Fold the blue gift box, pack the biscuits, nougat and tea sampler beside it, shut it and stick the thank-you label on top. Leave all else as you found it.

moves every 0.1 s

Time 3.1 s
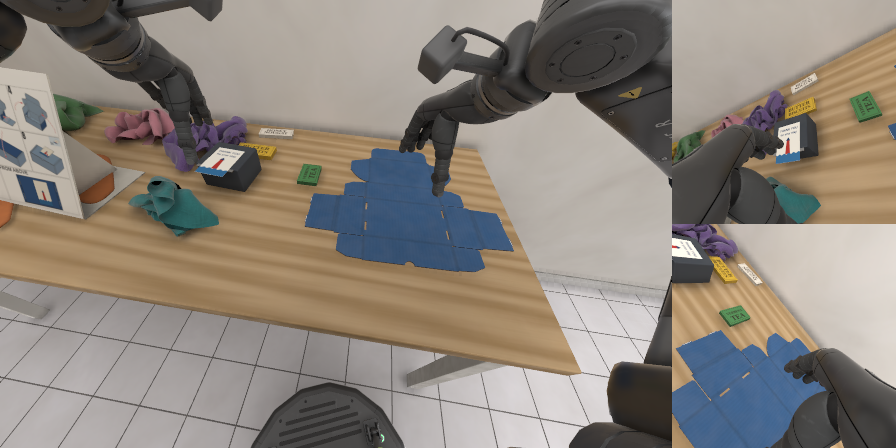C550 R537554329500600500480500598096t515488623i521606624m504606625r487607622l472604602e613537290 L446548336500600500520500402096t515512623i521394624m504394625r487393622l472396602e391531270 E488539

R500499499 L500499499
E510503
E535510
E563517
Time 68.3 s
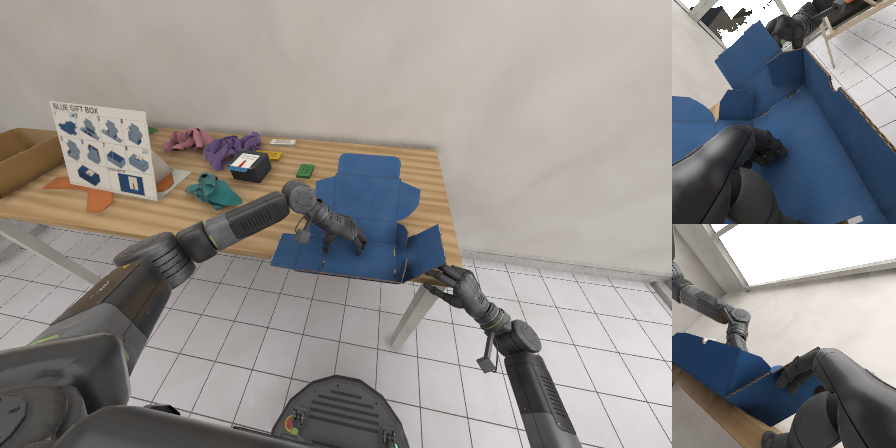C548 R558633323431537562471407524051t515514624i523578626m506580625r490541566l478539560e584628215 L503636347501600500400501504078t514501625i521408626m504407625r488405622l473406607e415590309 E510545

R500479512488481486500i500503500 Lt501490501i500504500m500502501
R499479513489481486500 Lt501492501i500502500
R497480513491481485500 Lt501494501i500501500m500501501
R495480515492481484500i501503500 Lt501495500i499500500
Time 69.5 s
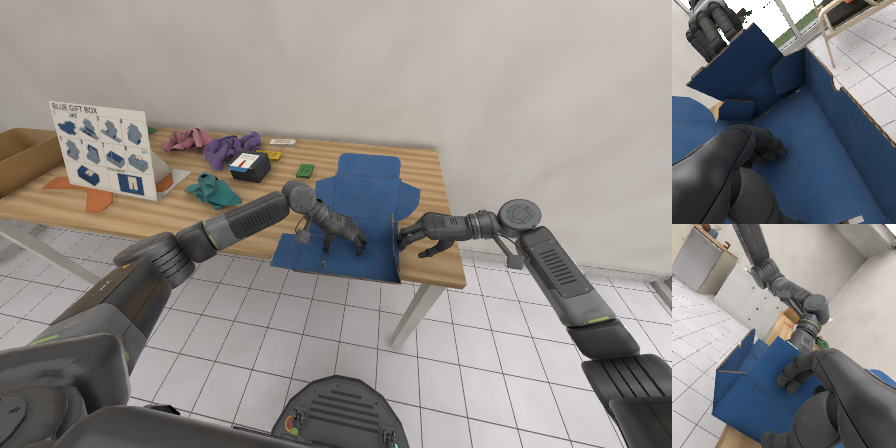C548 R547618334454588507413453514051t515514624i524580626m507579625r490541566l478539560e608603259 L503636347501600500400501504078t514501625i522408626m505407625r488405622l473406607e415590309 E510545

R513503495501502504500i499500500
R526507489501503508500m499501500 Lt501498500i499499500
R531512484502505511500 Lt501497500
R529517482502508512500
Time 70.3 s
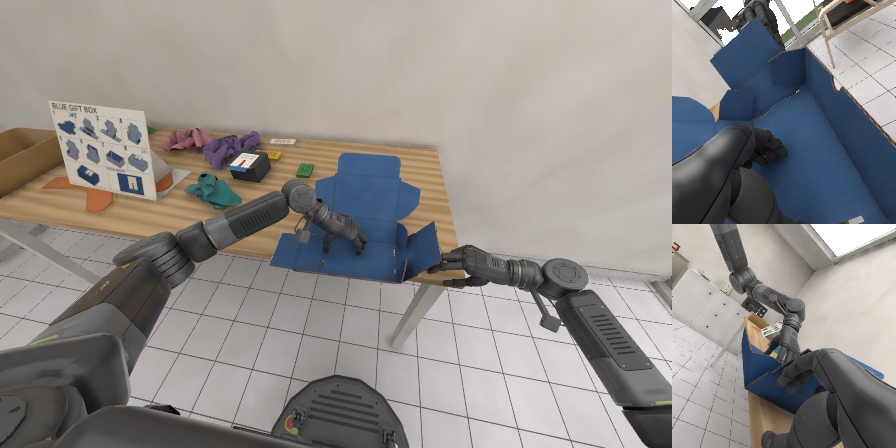C548 R563628319440577523429436528052t515514624i523580626m506581625r490541566l478539560e614608231 L503635347501600500400501504078t514502625i522408626m505407625r488405622l473406607e414590309 E510545

R485492463495511491500
R477486471495511489500 Lt501496500i499499500
R469480486495511490500 Lt501494500i499501500m500500501
R465475500495511491500 Lt501493500
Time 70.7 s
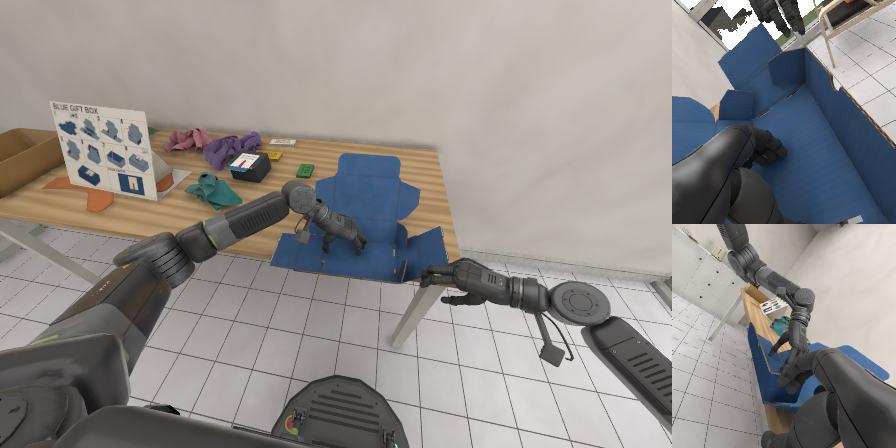C548 R554622309456586525426449544051t515514624i523580626m506580625r490541566l478539560e623597218 L503636347501600500400501504079t514501624i521408626m504407625r488405622l473406607e414590309 E510545

R463471508495510492500 Lt501495501
R466473509496509493500 Lt501496501i499500500
R479482507498506496500 Lt501497501i500499500m500500501
R491493504499503498500
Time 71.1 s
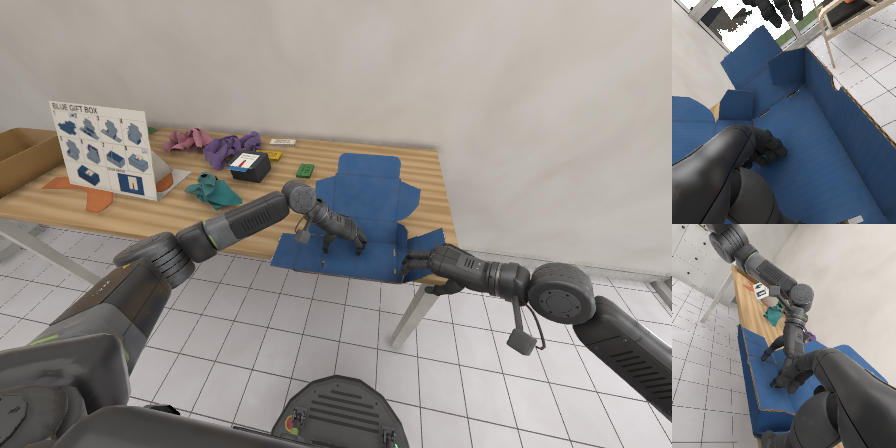C548 R544613311466591525427458554051t515514624i523580626m506580625r490541566l478539560e625593228 L503636347501600500400501504078t514501624i522408626m505407625r488405622l473406607e415590309 E510545

R499499502 Lt501498500
hold
Lm499499501
hold
R499501502499501500500t500497500i500503500m500503500 Lt501499501
R494500504496504498500 Li500498500
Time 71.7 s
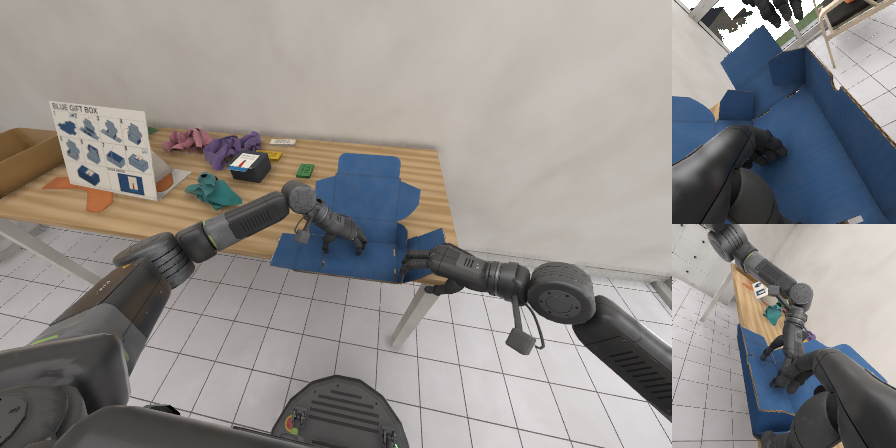C548 R544613311467591525427458555052t515513624i523580626m506580625r490541566l478539560e625594228 L503636347501600500400501504079t514501624i521408626m504407625r488405622l473406607e414590309 E510545

R488500506494507495500
R486499508492510494500t500497500i500503500m500504500 Lt501499500
R486499508492511493500m500503500 Lt501497500i500499500
R486499508492510493500t500495500i500505500m500505500 Lt501496500m500500501
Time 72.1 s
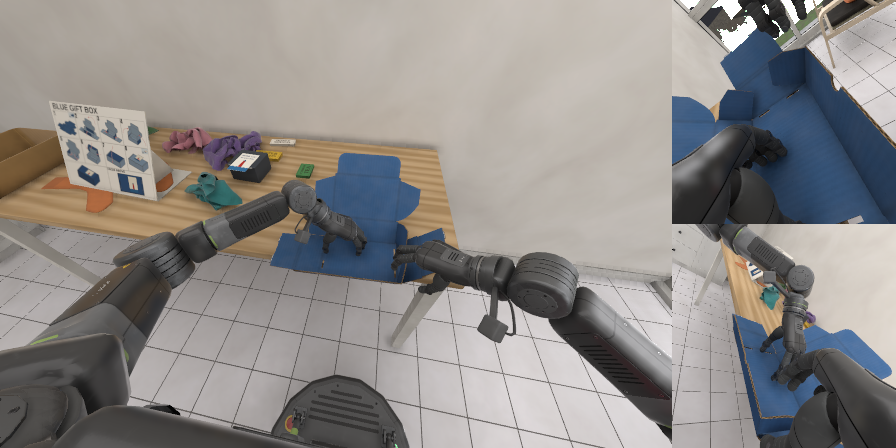C548 R539613313476595519432470567060t515510624i523584626m506585625r490541566l478539560e620599238 L503636347501600500400501504078t514501624i521408626m504407625r488405622l473406607e415590309 E510545

R486499508492510493500t500497500i500502500m500502500
R486500508492511494500t500494500i500505500m500505500 Lt501497501m500500501
R486500508492511494500t500497500i500503500m500503500 Lt501498501
R486500508492510493500t500494500i500506500m500506500
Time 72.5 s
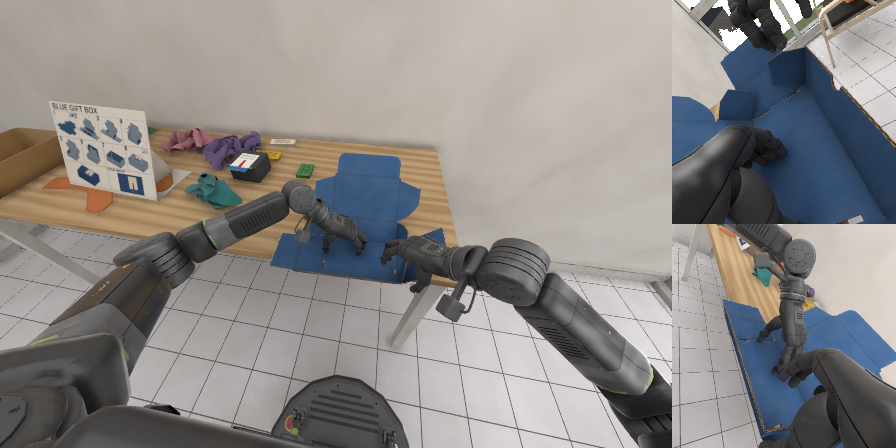C548 R534613315487599511441484579070t515504625i523589626m506590625r490541566l478539560e612604251 L503636347501600500400501504078t514501624i522408626m505407625r488405622l473406607e415590309 E510545

R486499508492510493500t500497500i500503500m500503500 Li499498500m499499501
R486499508492510493500t500494500i500505500m500505500 Lt501499500
R487501508492510493500t500497500 Lt501498500i499499500
R488507507493509494500t500495500i500505500m500505500 Lt501497500m500500501
